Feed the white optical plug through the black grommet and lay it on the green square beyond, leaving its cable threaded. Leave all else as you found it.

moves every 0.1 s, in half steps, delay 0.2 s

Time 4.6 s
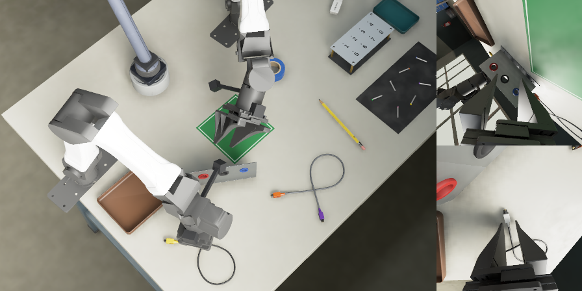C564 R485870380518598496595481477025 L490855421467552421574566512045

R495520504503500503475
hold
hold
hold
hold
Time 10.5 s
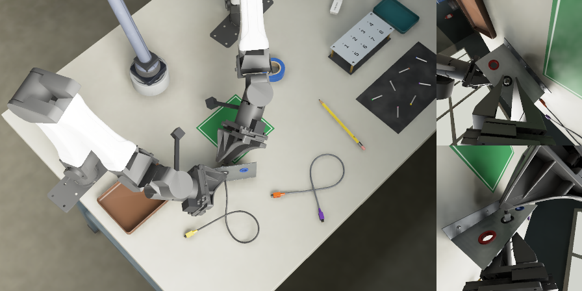C564 R493857402582556512554418517005 L490857410468547418570570513022

L505502485
L506502487
hold
L504500494500502500500
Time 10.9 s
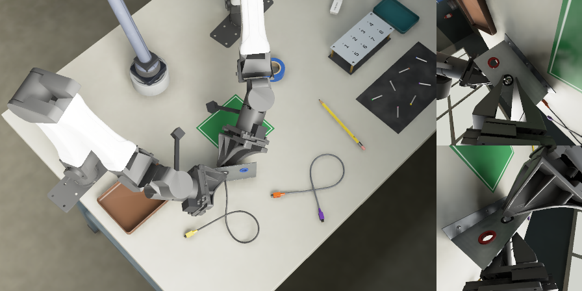C564 R493857402582556512554418517005 L490857407468547418570570513022

hold
hold
L503502497500500500478
hold
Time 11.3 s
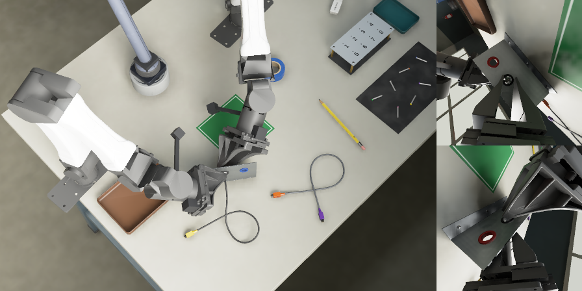C564 R493857402582556512554418517005 L490857406468547418570570513022

hold
hold
hold
hold
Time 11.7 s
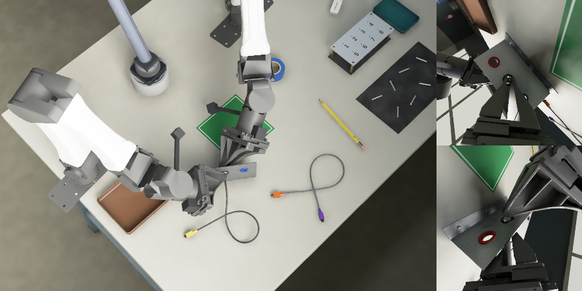C564 R493857402582556512554418517005 L490856406468547418570570513009

R499498507501498497525
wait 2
R499496509
R491490504 L502498506499500498500
R474482495 L498492522497500499500
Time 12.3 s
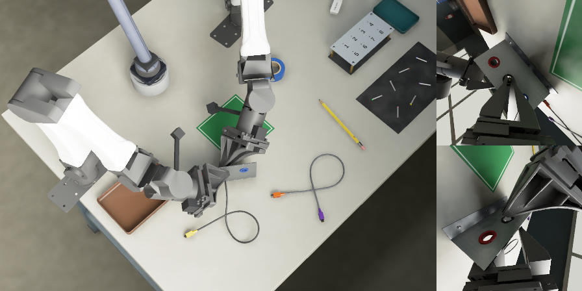C564 R493857402582556511554418517030 L490856406468547418570570513009

R458466487500498500500 L494490543497502493500
R449450480499500498500 L492492561500508483500
R446440479 L496496564500512474500
R447430476499498496500 L498500565502516467500
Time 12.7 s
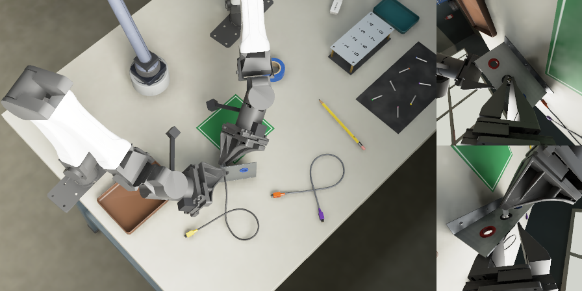C564 R490854401582556511553417518030 L489856410468547418571569512009

R450428477 L504506563502518462500
R453434480 L509508559503520460500
R460442486 L512512558504518462500
R467450487 L514516555506518461500
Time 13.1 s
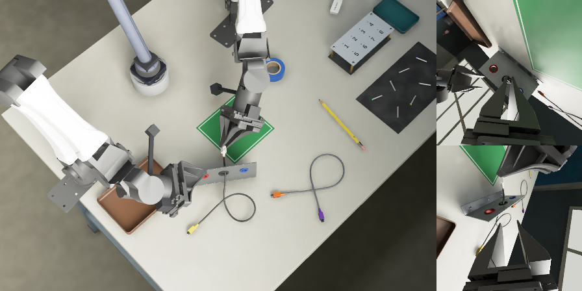C564 R479844397582556511554417518030 L490856421470553421584555505009

R477462492 L515520552506518461500
R488476496 L515520548506518461500
R496484500 L517524547506518461500
L515526543506518461500
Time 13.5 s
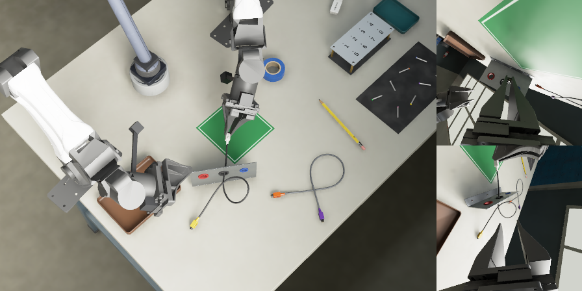C564 R473837395582556511554417518030 L492858429475561425593535497009

L515528537505518464500
L513526532502516467500
L510530526504512477500
L508536525506506489500
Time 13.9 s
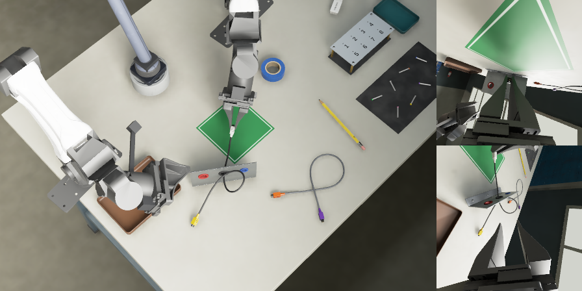C564 R472836394582556511554417517030 L496862436483567428598509485009

L506536519
L503534518
L502528516
hold
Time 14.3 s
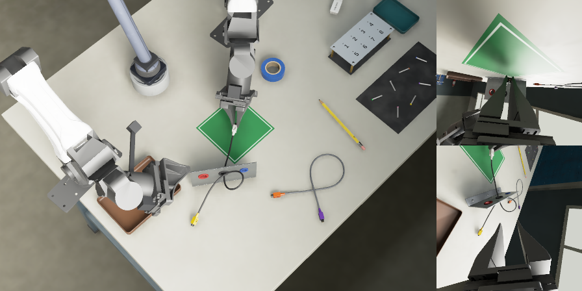C564 R472836394582556511554417517030 L498865438486569429598500481009

hold
hold
L503518507504500499500
L501518504502500499500
